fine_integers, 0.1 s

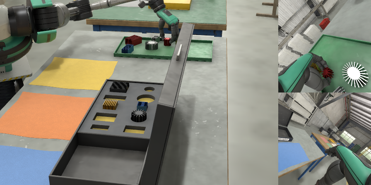R 498 -250 316, 43 0 -90, 90 0 43, 96, tips 15 -12 123, 21 106 124, 4 106 125, -13 107 122, -28 104 102. L 112 759 32, -1 -1 -100, -84 -54 1, 26, tips 15 -25 124, 25 -67 125, 7 -66 125, -10 -40 59, -21 -40 54. Base. Camera 1809 -104 719, -82 35 -45, 39 92 -1
49830,-24956,31559,19810,19746,4483,9600,1495,-1204,12306,2111,10566,12424,395,10634,12532,-1255,10669,12162,-2815,10436,10223,11246,75890,3200,27501,-14989,-40,2610,1511,-2536,12420,2455,-6736,12536,664,-6555,12498,-962,-3985,5920,-2105,-3964,5364,0,0,0

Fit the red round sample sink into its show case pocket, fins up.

49833,-24960,31557,19814,19749,4482,9600,1495,-1204,12306,2111,10566,12423,395,10634,12532,-1255,10669,12162,-2815,10436,10223,11256,75896,4167,27501,-14989,-42,1166,1688,-4346,11947,2285,-5712,12247,595,-5784,12212,-964,-4090,5688,-2072,-3971,5213,1,-1,0
